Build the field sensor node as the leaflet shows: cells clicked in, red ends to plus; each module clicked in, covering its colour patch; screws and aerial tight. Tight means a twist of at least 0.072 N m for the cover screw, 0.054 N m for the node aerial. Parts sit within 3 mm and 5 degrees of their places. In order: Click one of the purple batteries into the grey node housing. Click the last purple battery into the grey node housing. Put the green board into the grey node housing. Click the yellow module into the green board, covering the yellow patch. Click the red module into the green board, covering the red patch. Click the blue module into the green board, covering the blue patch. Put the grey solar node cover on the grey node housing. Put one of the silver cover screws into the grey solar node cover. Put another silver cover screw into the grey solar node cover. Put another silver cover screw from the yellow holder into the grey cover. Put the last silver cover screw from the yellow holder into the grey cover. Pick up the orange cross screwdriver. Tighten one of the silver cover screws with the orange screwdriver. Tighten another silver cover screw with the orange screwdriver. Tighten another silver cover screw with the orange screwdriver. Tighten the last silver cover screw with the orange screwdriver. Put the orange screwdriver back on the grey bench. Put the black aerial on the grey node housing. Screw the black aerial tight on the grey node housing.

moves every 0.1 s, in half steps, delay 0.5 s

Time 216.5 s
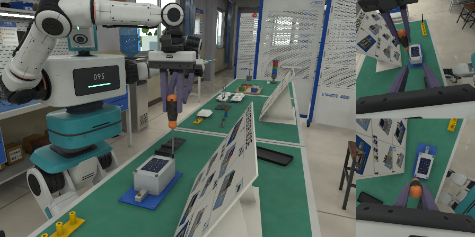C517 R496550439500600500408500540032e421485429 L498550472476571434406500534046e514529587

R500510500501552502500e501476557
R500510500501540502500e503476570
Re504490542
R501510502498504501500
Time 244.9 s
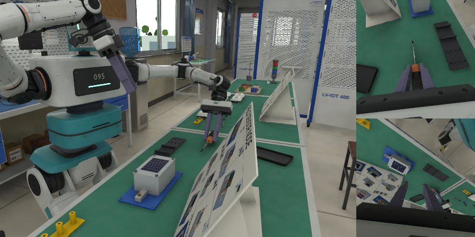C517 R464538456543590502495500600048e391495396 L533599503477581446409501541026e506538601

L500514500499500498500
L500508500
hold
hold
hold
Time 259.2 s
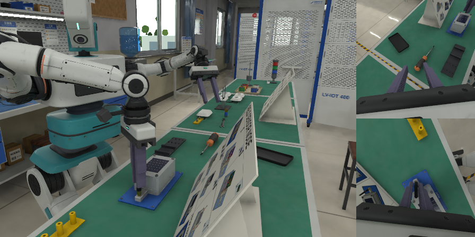C517 R474591405499600500450500587018e402507395 L538564532520577439405500468050e478537626

R500500500500390500500
R500500500500390500500e499508496
R500502500500390500500
R501500502500390500500
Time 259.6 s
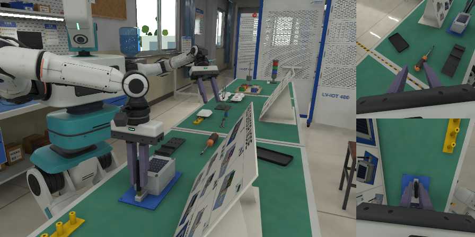C517 R474591405500600500404500529018e401510393 L538564532520577439405500468050e478537626

R500500500500390500500
R502500499500390500500
R500500500500390500500
R500500500500392500500e499506498
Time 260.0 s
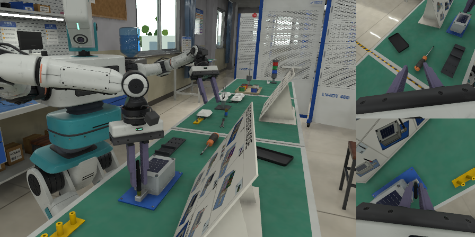C517 R474591405500600500415500448018e401513392 L538564532520577439405500468050e478537626

R500500500500392500500
R500500500500390500500
R500500500500390500500
R500500500498390501500
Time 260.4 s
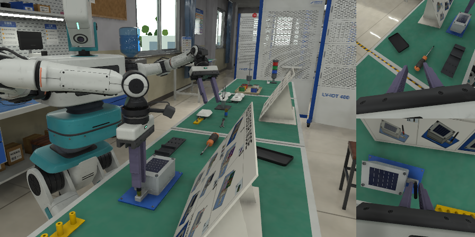C517 R474591405500600500483500401018e401516391 L538564532520577439405500468050e478537626

R500500500498390501500e503504500
R500502500500390500500
R500500500500390500500
R498500501498390501500
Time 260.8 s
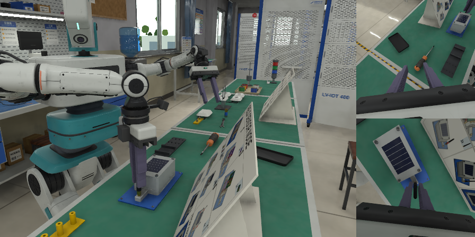C517 R474591405500600500563500422018e401518390 L538564532520577439405500468050e478537626

R500500500498390501500
R500500500501398502482e503502500
R500500500501438502500
R500500500500480500500
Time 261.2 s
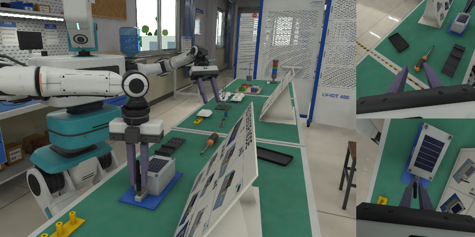C517 R474591405500600500600500496018e401520390 L538564532520577439405500468050e478537626

hold
hold
hold
R500500500500508500500
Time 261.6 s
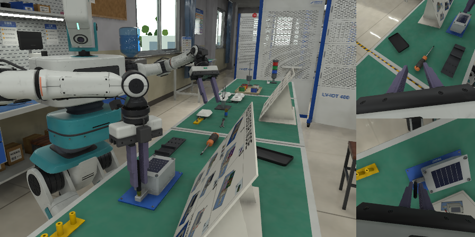C517 R474591405500600500571500570018e401522389 L538564532521577439405500468050e478537626

R500500500500546500500
R501500502500588500500
R501500502500606500500
R501500502500610500500
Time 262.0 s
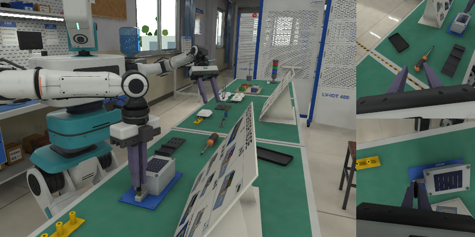C517 R474591405500600500565500576011e401522389 L538564532520577439405500468050e478537626

R501500502500610500500e500488503
R501500502500610500500
R501500502499610498500
R503500500500610497500
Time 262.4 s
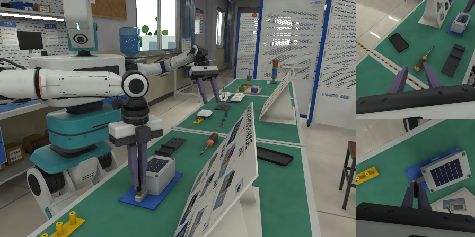C517 R474591405500600500587500549011e401521390 L538564532520577439405500468050e478537626

R503500500502610499500e500488503
R503500500502610499500
R503500500499610498500
R503500500499610498500
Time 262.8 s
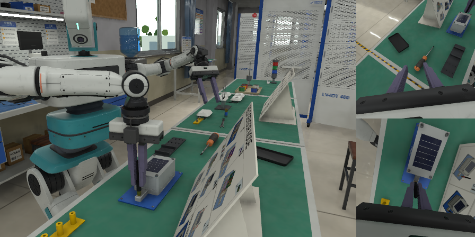C517 R474591405499600500594501467011e401520390 L538564532521577439405500468050e478537626

R504500499500610497500e501484504
R504500499499610498500
R504500499499610498500
R504500499499608498500
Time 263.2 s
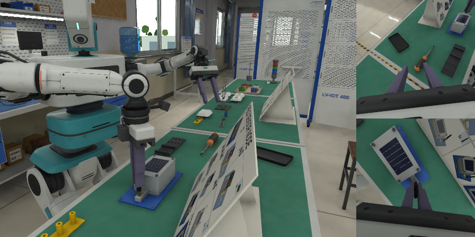C517 R474591405499600500538500407011e401517391 L538564532521577439405500468050e478537626

R503500498499610498500
R503500498499610498500e500482507
R503500498499610498500
R503500498499610498500
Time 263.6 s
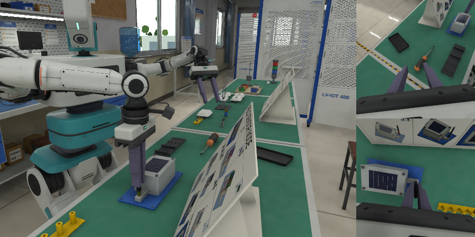C517 R474591405499600500455500410011e401515391 L538564532521577439405500468050e478537626

R503500498499610498500
R502500499499610498500
R502500499499610498500
R502500499500602500500e506478511
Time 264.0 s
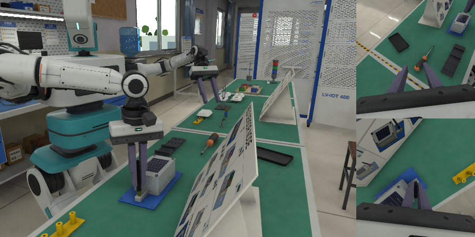C517 R474592406499600500404499474011e401512392 L538564532521577439405500468050e478537626

R502500499500562500500
R502500499500520500500
hold
hold
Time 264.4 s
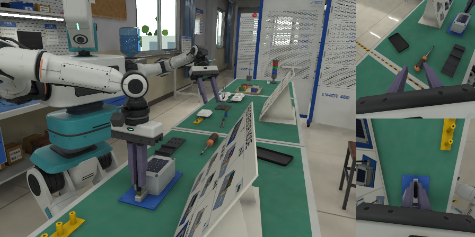C517 R474592406500600500417500555011e401509394 L538564532521577439405500468050e478537626

R502500499500500500514
R502500499500500500507
hold
hold
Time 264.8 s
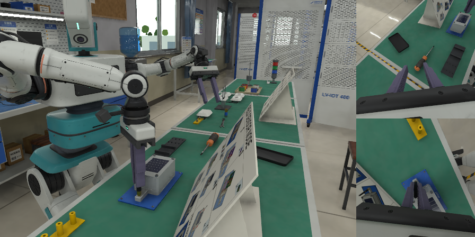C517 R474592405500600500452500588011e402506395 L538564532521577439405500468050e478537626

hold
R498500501
R498500501500474500500
R500500500500430500500
R499500498498400501500
R499500498497392500500
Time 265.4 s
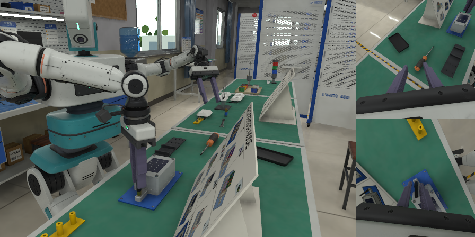C517 R474591405500600500453500588018e402506395 L538564532520577439405500468050e478537626

R500500500500390500500
R500500500500390500500
R502502499500390500500
R500500500500390500500e500508497
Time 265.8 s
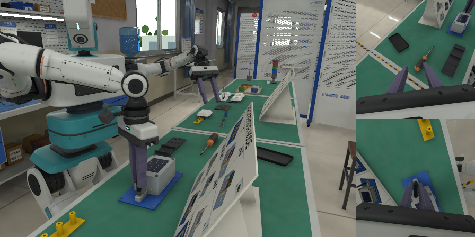C517 R474592405500600500432500573018e402507394 L538564532521577439405500468050e478537626

R500500500500392500500
R500498500500390500500
R500500500500390500500
R500500500500390500500
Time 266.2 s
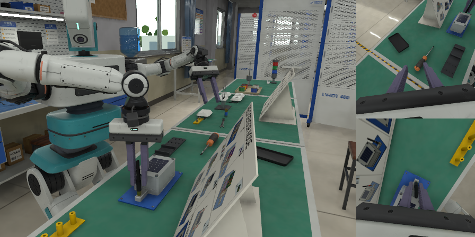C517 R474591405500600500400500498018e401511392 L538564532520577439405500468050e478537626

R500500500498390501500
R500502500498390501500e502506499
R501500502500390500500
R500500500500392500500
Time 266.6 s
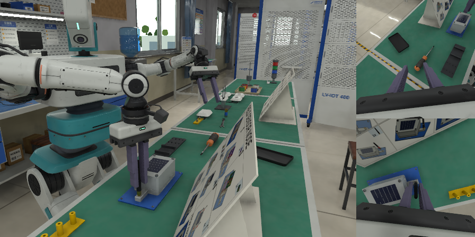C517 R474591405500600500436500424018e401514392 L538564532520577439405500468050e478537626

R500500500500392500500
R500500500501390502500
R500500500501390502500e503504500
R500502500500390500500
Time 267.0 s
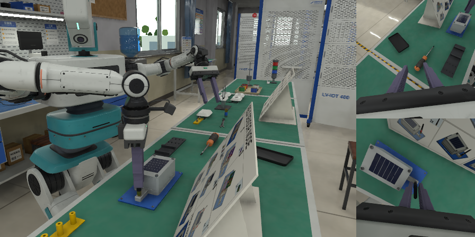C517 R474592405500600499515499401018e401517391 L538564532521577439405500468050e478537626

R500500500500390500500
R497500500498390501500
R500500500498390501500
R500500500500390500500
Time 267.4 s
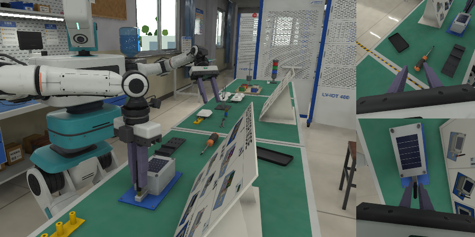C517 R474591405500600500584500445018e401520390 L538564532520577439405500468050e478537626

R500500500500416500482
R500500500500462500500
Re501494502
R500500500500500500500
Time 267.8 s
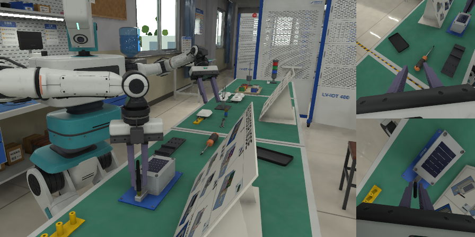C517 R474591405500600500596500527018e401521390 L538564532520577439405500468050e478537626

hold
hold
R500500500500526500500
R501500502500570500500
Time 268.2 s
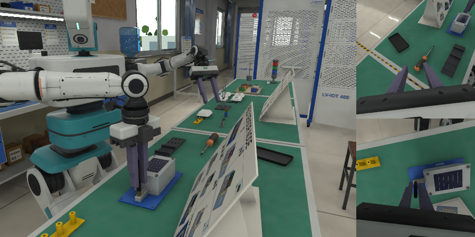C517 R474591405500600500565500576018e401523389 L538564532521577439405500468050e478537626

R501500502500600500500
R501500502500608500500e500488503
R501500502500610500500
R501500502500610500500
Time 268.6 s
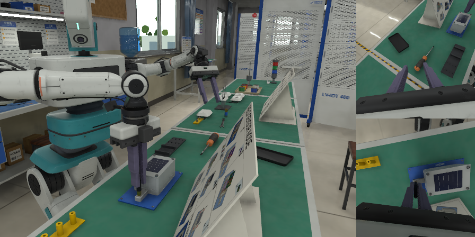C517 R474592405500600500565500576011e401522389 L538564532520577439405500468050e478537626

R503500500502608499500
R503500500500610497500
R503500500499610498500e500488503
R503500500500610500500
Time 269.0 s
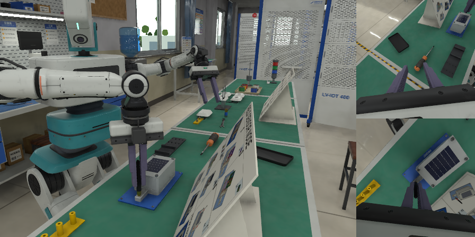C517 R474592405500600500598500519011e401521390 L538564532521577439405500468050e478537626

R503500500500610497500
R503500500500610497500e500486503
R504500499499610498500
R504500499499610498500
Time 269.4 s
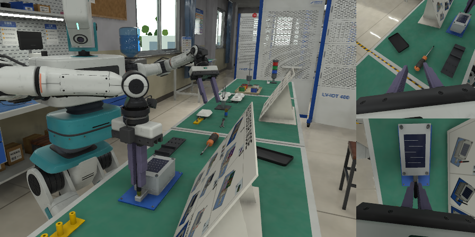C517 R474592405499600500579500439011e401519390 L538564532521577439405500468050e478537626

R504500499499610498500
R504500499499610498500e502484506
R504500499499610498500
R503500498499610498500
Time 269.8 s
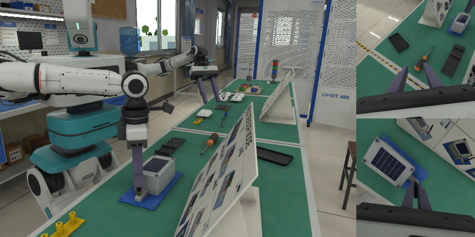C517 R474592405499600500507500400011e401517391 L538564532521577439405500468050e478537626

R503500498499610498500
R503500498499608498500
R503500498499610498500e500480507
R502500499499610498500
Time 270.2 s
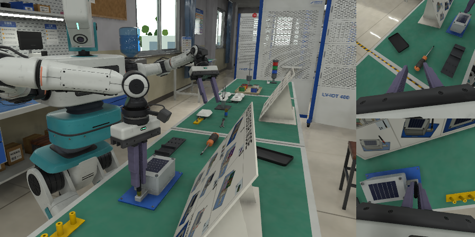C517 R474592405499600500430499429011e401514392 L538564532521577439405500468050e478537626

R502500499499610498500
R502500499500610500500
R502500499500584500500
R502500499499540498500
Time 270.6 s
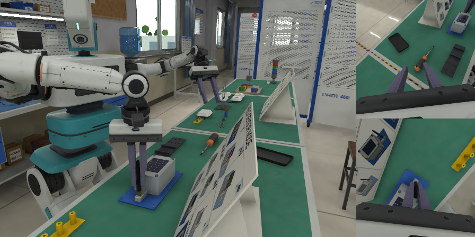C517 R474592406499600500400499505011e401512393 L538564532521577439405500468050e478537626

hold
hold
R502500499500500500514
R502500499500500500507
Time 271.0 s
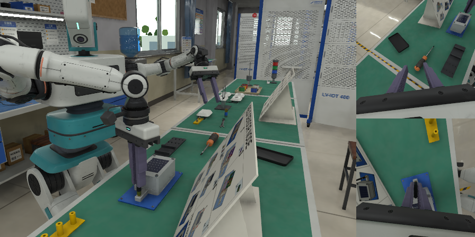C517 R474592405500600500438500578011e402508394 L538564532521577439405500468050e478537626

hold
hold
R500502500500492500500
R498502501500452500500
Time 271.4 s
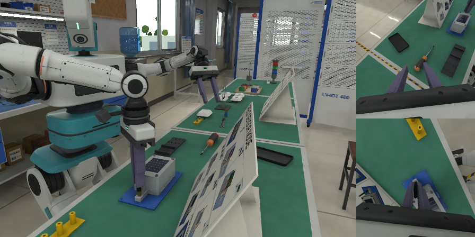C517 R474592405500600500453500588011e402507394 L538564532521577439405500468050e478537626

R497500500500410500500e498506497
R500500500500394500500
R502500499498390501500
R500500500498390501500
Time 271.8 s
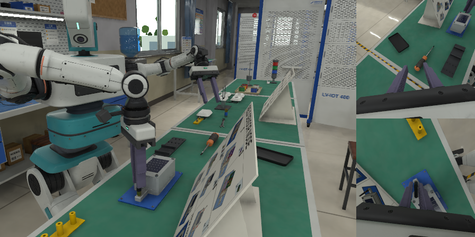C517 R474592405500600500453500588018e402507394 L538564532520577439405500468050e478537626

R500500500500390500500
R500500500500390500500
R500500500500390500500
R500500500500390500500
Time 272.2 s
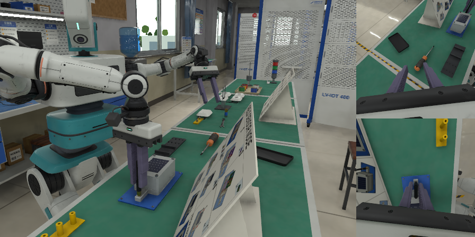C517 R474592405500600500413500549018e401509394 L538564532520577439405500468050e478537626

R500500500500392500500e498508497
R500502500500392500500
R500500500500390500500
R500500500500390500500
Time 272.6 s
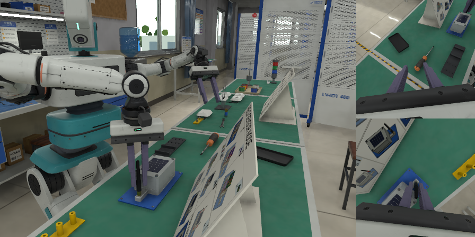C517 R474592405500600500406499467018e401513392 L538564532521577439405500468050e478537626

R500500500500390500500
R500500500500390500500e502504499
R500500500498390501500
R500500500498390501500
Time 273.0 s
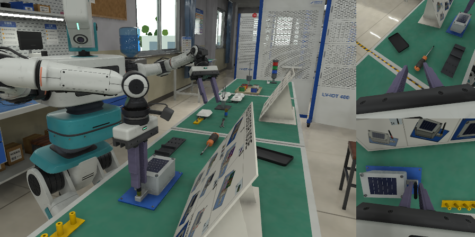C517 R474592405500600500462500407018e401515391 L538564532520577439405500468050e478537626

R500502500501390502500
R500500500501392502500
R500500500500392500500
R500500500500390500500e499506498
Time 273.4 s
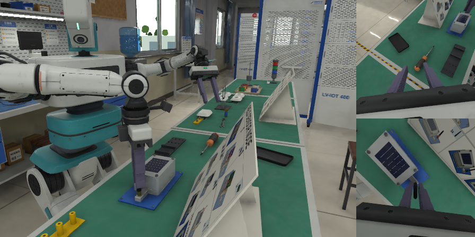C517 R474592405500600500545500411018e401518390 L538564532521577439405500468050e478537626

R500500500500390500500
R500500500500390500500
R498500501500398500482
R500500500498438501500
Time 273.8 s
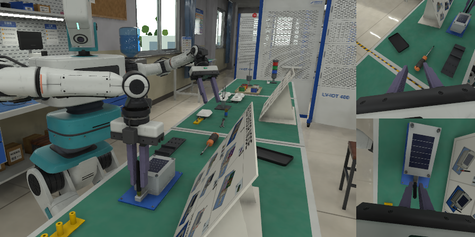C517 R474592405499600500597500474018e401520390 L538564532520577439405500468050e478537626

R500500500498478501500
hold
hold
hold
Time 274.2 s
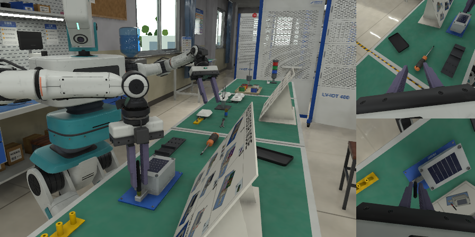C517 R474592405500600500583500555018e401522389 L538564532520577439405500468050e478537626

R501500502500508500500e498492501
R501500502500548500500e498492501
R501500502502590499500
R501500502502606499500
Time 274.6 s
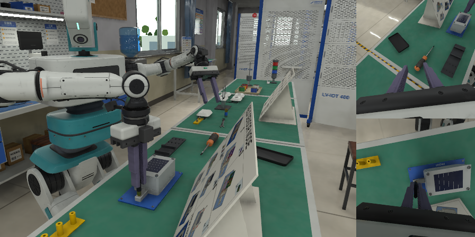C517 R474592405500600499564501577011e401523389 L538564532521577439405500468050e478537626

R501500502500610500500e500488503
R501500502502610499500
R502500503500610497500
R504500502499612498500
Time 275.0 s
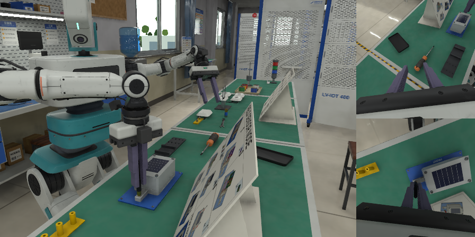C517 R474592405500600499582501558011e401522390 L538564532521577439405500468050e478537626

R504502502502612499500e500488503
R504502502500610497500
R504502502499610498500
R506502501500610497500
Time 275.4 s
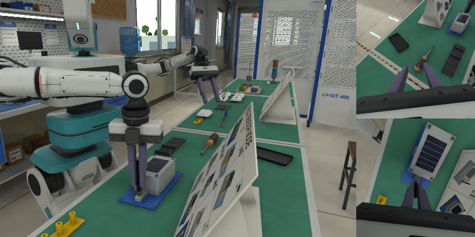C517 R474592405499600500598501478011e401520390 L538564532521577439405500468050e478537626

R506502501500610497500
R506502501500610497500e501486504
R504502499499610498500
R504502499499610498500
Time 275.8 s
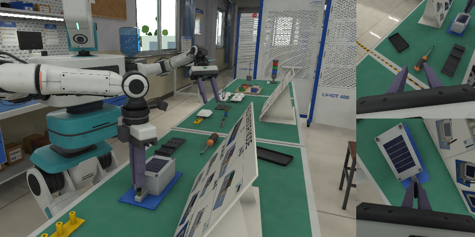C517 R473592405499600499548500412011e401518390 L538564532521577439405500468050e478537626

R504502499499612498500
R504502499499612498500
R503502498499610498500e499482506
R503502498499610498500
